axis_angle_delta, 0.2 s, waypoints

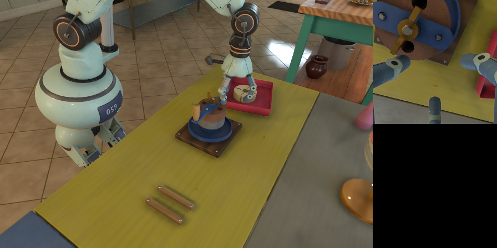R 515 82 157, -1 -1 -100, 32 95 -1, 73, tips 0 -43 146, 39 22 147, -39 23 147. Base. Camera 679 -655 638, -31 70 -64, 90 43 3

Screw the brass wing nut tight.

position: -4.8 -3.9 -0.5; rotation: 0.51 -0.86 0.00 0.5; gripper: 4.7; thumb: 0.0 1.3 0.1; index: -1.2 -0.6 0.0; middle: 1.2 -0.7 0.0
base: 0.0 0.0 0.0
